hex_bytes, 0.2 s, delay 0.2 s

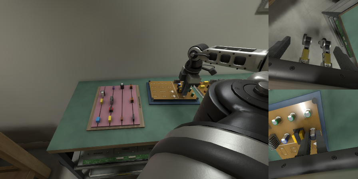R 258 394 458, 0 100 0, 0 0 -100, 14. L -339 253 51, 0 100 0, 64 0 77, 110. Base. Head -50 40. Camera 1275, 0 64 77, 100 0 0

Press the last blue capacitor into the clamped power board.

8007FF82F800800800FFF800800800800800800000800800800800800
